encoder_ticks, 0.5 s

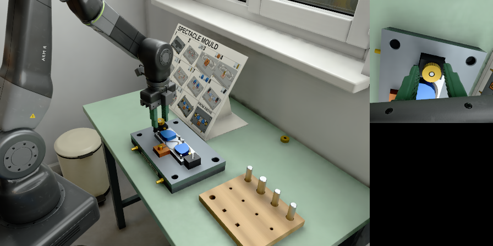R joints 5 32 101 1 47 -89, 470 -102 70, 0 1 -100, 99 -11 0, 36. Torso joints 355. Camera -166 -630 611, 69 47 -56, 56 -83 0
2108,2417,3196,2054,2578,1031,36,355

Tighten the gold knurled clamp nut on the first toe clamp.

2107,2417,3196,2050,2579,361,36,355
